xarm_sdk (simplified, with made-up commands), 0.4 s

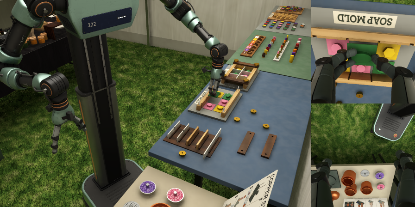R 269 -309 192, 0 0 -100, -38 92 0, 126, tips 0 -75 146, 12 74 147, -12 74 147. L 274 526 75, 1 -3 -100, -38 92 -3, 30, tips 0 25 145, 12 -20 145, -12 -23 145. Base. Camera 1141 -540 881, -67 50 -55, 62 79 -4
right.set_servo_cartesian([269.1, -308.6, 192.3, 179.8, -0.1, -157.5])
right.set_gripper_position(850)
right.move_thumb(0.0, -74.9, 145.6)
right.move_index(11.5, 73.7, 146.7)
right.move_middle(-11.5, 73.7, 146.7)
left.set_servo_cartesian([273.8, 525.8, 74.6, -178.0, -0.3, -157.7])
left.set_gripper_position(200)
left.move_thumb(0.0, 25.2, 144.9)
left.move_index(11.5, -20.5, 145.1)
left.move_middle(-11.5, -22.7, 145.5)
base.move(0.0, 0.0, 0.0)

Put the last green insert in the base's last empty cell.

right.set_servo_cartesian([269.1, -308.7, 192.2, 179.7, 0.0, -157.5])
right.move_index(11.5, 73.6, 146.8)
right.move_middle(-11.5, 73.6, 146.8)
left.set_servo_cartesian([272.6, 526.2, 72.4, -178.4, 0.0, -158.1])
left.set_gripper_position(99)
left.move_thumb(0.0, -5.6, 130.9)
left.move_index(11.5, -0.3, 137.9)
left.move_middle(-11.5, 0.4, 137.2)
base.move(0.0, -0.1, 0.0)
